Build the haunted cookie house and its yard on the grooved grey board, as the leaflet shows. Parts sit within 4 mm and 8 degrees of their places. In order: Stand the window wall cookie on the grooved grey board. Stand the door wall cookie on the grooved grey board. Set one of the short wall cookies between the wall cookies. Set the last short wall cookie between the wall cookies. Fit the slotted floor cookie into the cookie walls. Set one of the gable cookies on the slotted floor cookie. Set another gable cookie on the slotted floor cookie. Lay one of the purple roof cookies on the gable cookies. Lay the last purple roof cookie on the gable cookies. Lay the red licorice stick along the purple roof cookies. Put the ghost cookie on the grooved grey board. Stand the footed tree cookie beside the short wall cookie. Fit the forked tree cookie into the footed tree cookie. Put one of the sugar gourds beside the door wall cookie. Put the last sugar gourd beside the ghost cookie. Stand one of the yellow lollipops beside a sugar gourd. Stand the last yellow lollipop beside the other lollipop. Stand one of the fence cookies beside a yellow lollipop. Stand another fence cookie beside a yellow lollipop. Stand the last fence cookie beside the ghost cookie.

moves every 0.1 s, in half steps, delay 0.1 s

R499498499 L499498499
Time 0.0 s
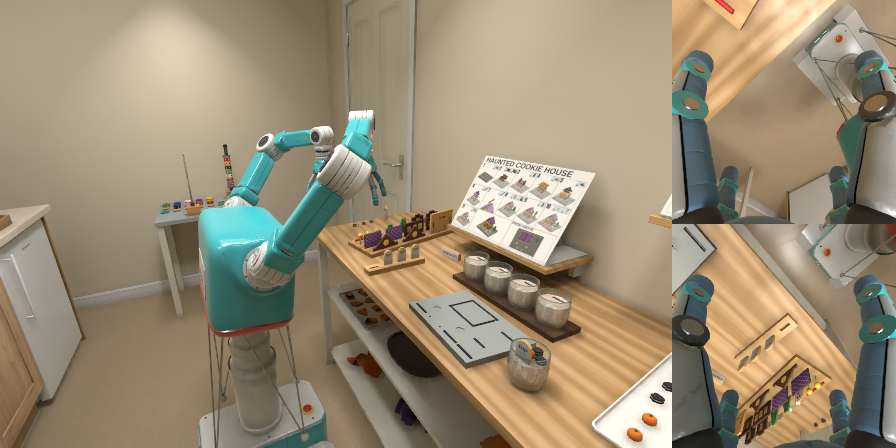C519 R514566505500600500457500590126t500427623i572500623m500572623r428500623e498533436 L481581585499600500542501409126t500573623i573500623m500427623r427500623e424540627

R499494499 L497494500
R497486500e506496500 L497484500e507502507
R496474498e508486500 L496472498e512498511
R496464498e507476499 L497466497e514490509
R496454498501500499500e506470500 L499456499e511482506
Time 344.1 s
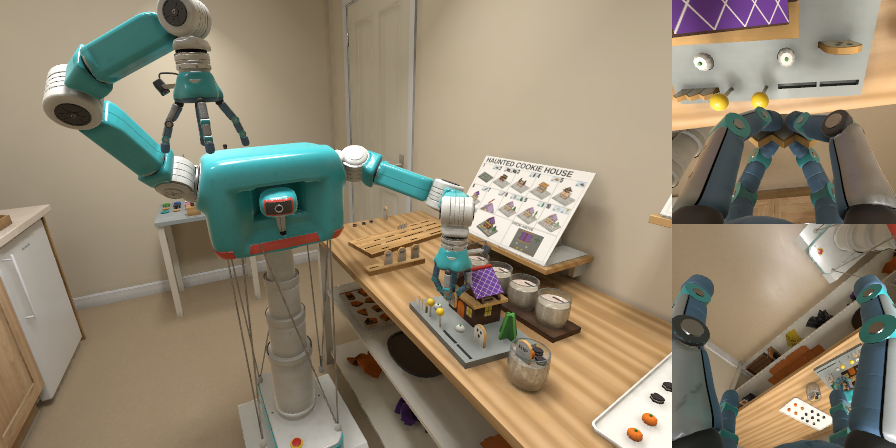C519 R434513419500600500591500541126t500427623i572500623m500572623r428500623e368488431 L561617436500600501586500450011t500512622i511500623m500488622r488500622e574571506

L498594491
L500574503
L501542501
L500518503
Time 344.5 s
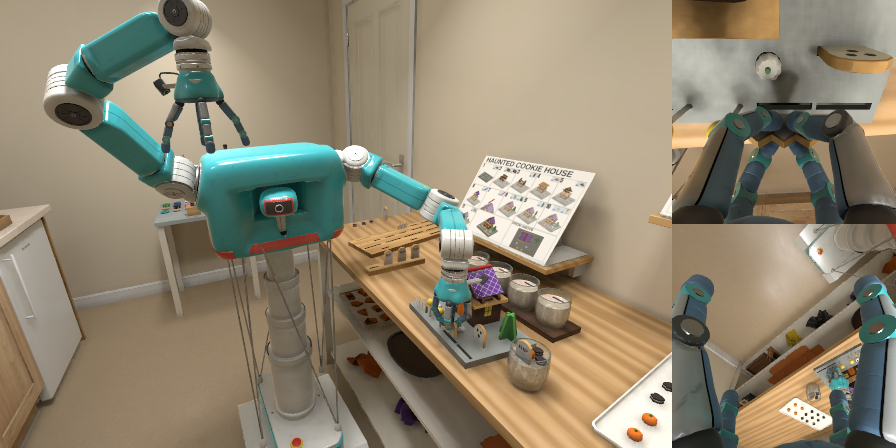C519 R434513419500600500591500541126t500427623i572500623m500572623r428500623e368488431 L561633434500600500588500452011t500512622i511500623m500488622r488500622e571578506

hold
hold
hold
L501502501
L504506502
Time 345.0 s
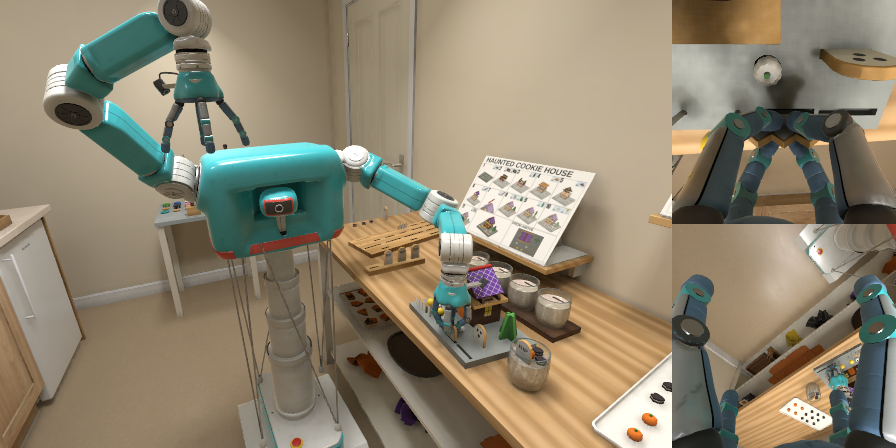C519 R434513419500600500591500541126t500427623i572500623m500572623r428500623e368488431 L561634435500600500587500452011t500512622i511500623m500488622r488500622e571578507

L503506500
L501504501
L499502501
hold
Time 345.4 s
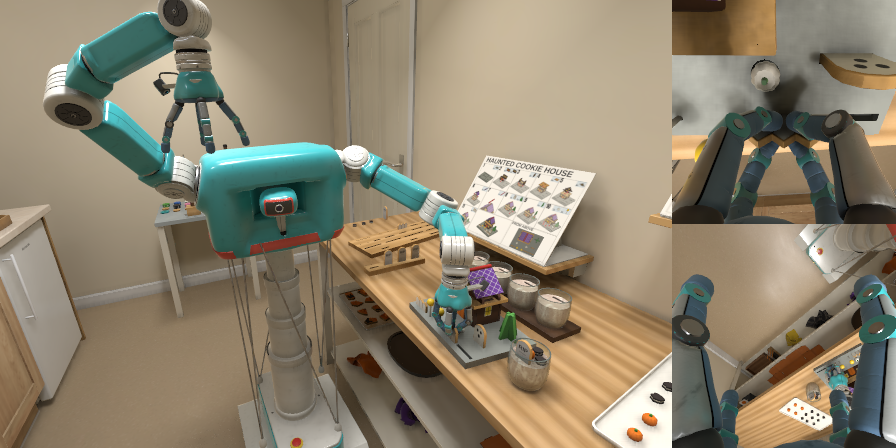C519 R434513419500600500591500541126t500427623i572500623m500572623r428500623e368488431 L561636435500600500587500451010t500512622i511500623m500488622r488500622e571579507

hold
L501504501
L500510503
hold
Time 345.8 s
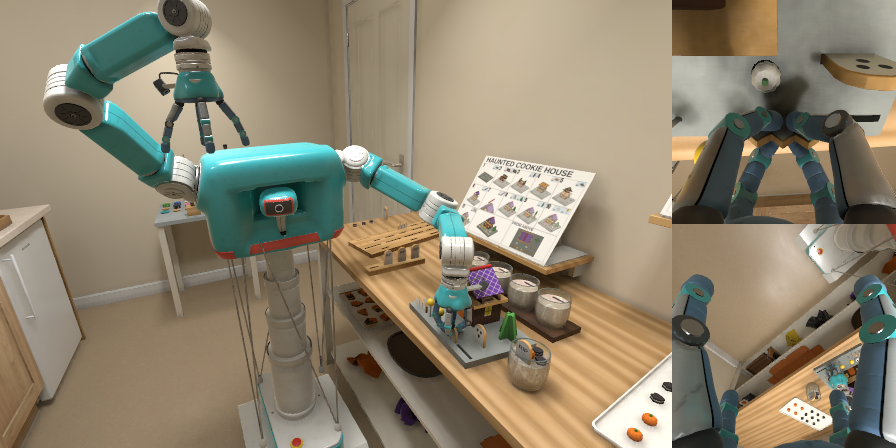C519 R434513419500600500591500541126t500427623i572500623m500572623r428500623e368488431 L561637435500600500587500451010t500511622i511500623m500488622r488500622e570579507

L500504500
hold
hold
Li496500498m501504499r503500499
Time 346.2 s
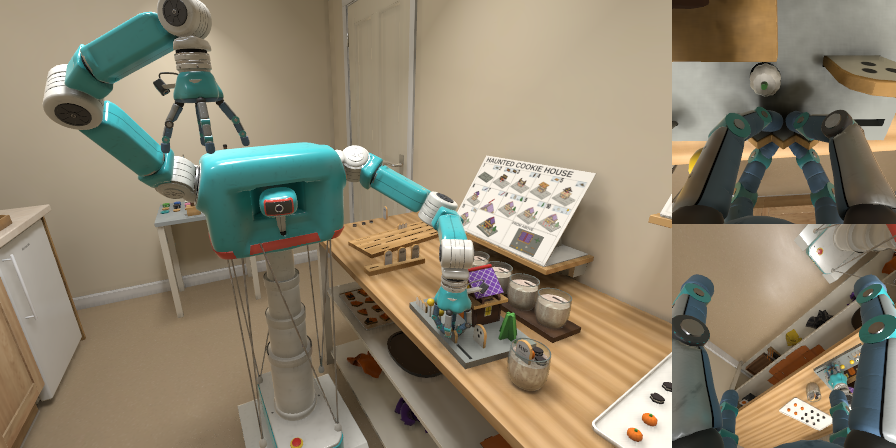C519 R434513419500600500591500541126t500427623i572500623m500572623r428500623e368488431 L561638435500600500587500451010t500512622i511500623m500488622r488500622e570579507

Lt500499500i499500500m500501500r501500500
Lt500501500i501500500m500499500r499500500
Lt500502500i502500500m500498500r498500500
Lt500503500i503500500m500497500r497500500
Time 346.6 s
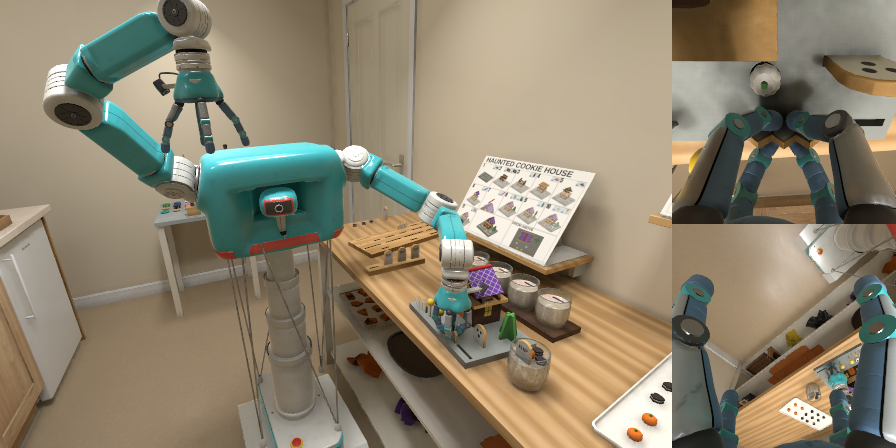C519 R434513419500600500591500541126t500427623i572500623m500572623r428500623e368488431 L561638435500600500587500451012t500513623i512500623m500487622r487500623e570579507

Lt500504500i504500500m500496500r496500500
Lt500506500i509500500m500493500r494500500
Li507500500m500495500
hold
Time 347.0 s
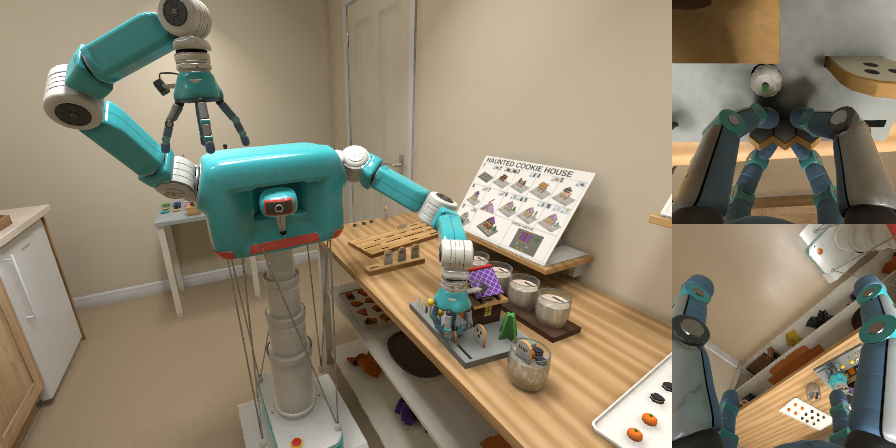C519 R434513419500600500591500541126t500427623i572500623m500572623r428500623e368488431 L561638435500600500587500451023t500518623i518500623m500482622r482500623e570579507

Lt500502501m500499501
Lm500499501
hold
L500494500
L500482500
L500466503
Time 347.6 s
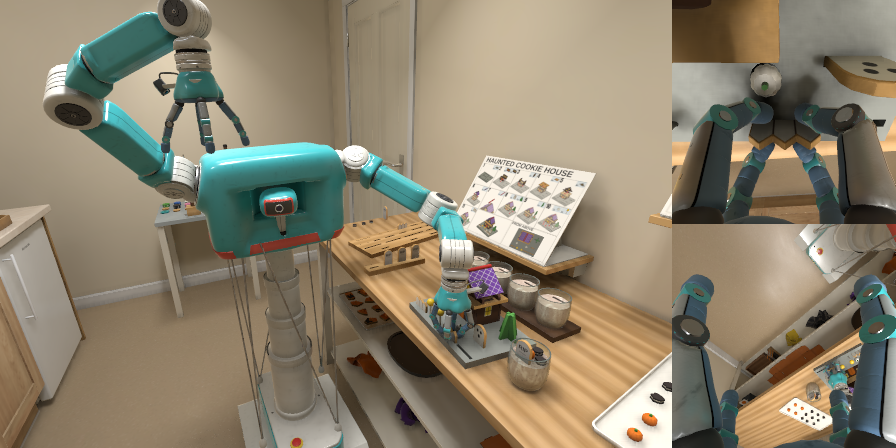C519 R434513419500600500591500541126t500427623i572500623m500572623r428500623e368488431 L561637435500600500587500451028t500521623i521500623m500479623r480500623e570579507

L500446503
L499434501
L499422501
L499418501
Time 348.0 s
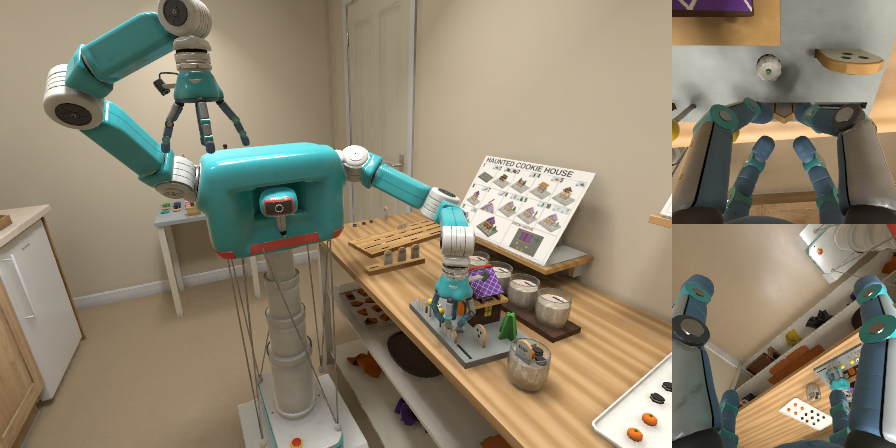C519 R434513419500600500591500541126t500427623i572500623m500572623r428500623e368488431 L561626435500600499587500452028t500521623i521500623m500479623r480500623e573573506

L499434501
L499456501
L499476501
hold
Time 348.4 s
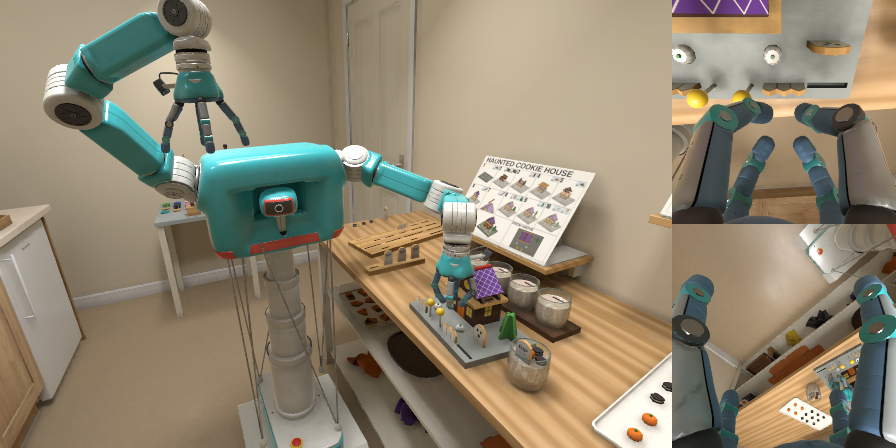C519 R434513419500600500591500541126t500427623i572500623m500572623r428500623e368488431 L561614435500600500588500452028t500521623i521500623m500479623r480500623e574569506

hold
hold
B497500500
B488500500
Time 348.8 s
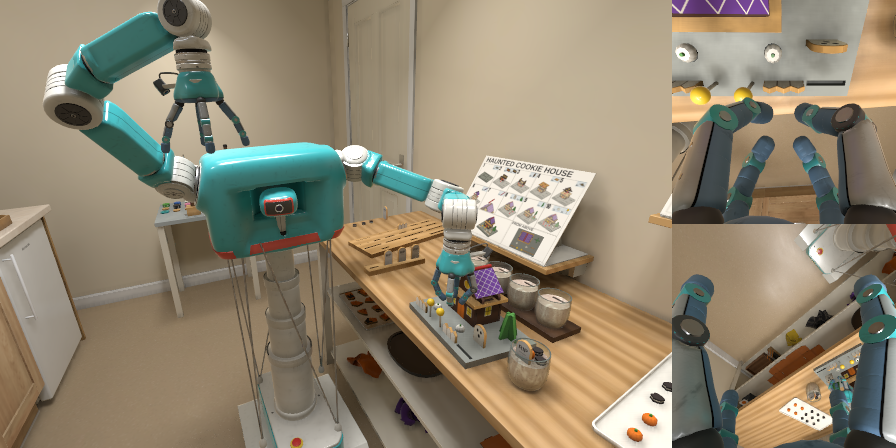C519 R434513419500600500591500541126t500427623i572500623m500572623r428500623e368488432 L561614435500600500588500452028t500521623i521500623m500479623r480500623e574569506

B475500500
B462500500
B452500500
B444500500
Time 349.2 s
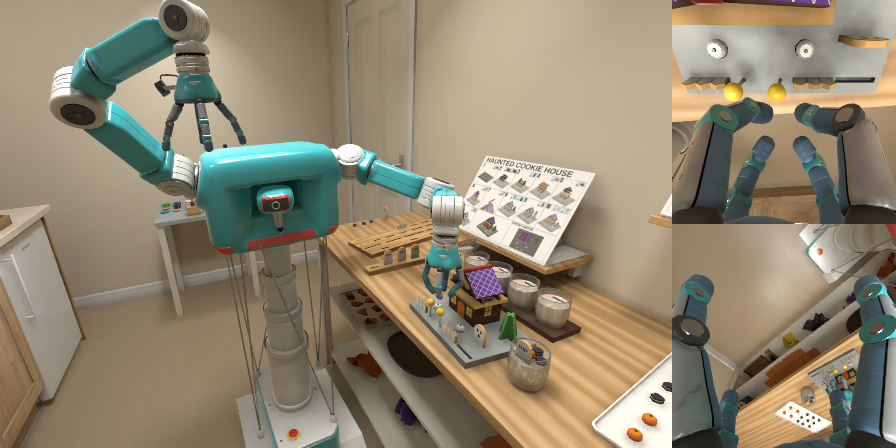C519 R428513434500600500591500541126t500427623i572500623m500572623r428500623e362488446 L555613449500600500588500452028t500521623i521500623m500479623r480500623e568569520

B439500500
B438500500
B439500500
B443500500
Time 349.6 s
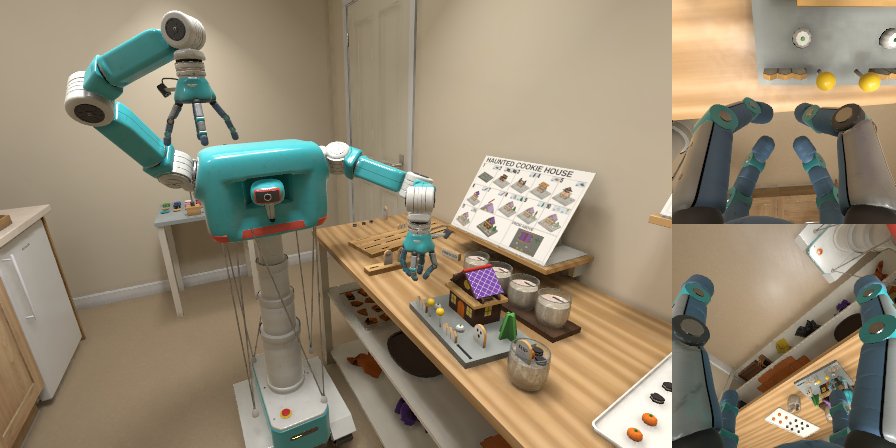C519 R417513458500600500591500541126t500427623i572500623m500572623r428500623e351488470 L544613473500600500588500452028t500521623i521500623m500479623r480500623e558569544

B451500500
B461500500
B473500500
B487500500
